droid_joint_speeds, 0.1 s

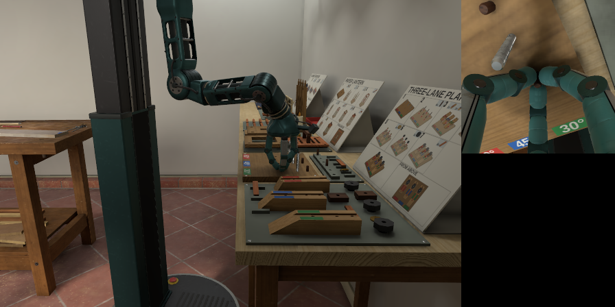R joints 18 -3 99 34 -76 119, 402 -42 31, 0 0 -100, -76 -65 0, 6, tips 0 -11 152, 9 5 153, -11 7 153. Torso joints 841. Base. Camera 449 -965 321, -21 94 -26, 98 21 -1

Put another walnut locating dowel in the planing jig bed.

[0.00, 0.00, 0.00, 0.00, 0.00, 0.00, 0.93, 0.000, -0.013, 0.001, 0.005, 0.003, 0.010, -0.005, 0.003, 0.010, 0.000, 0.000, 0.000, 0.00]
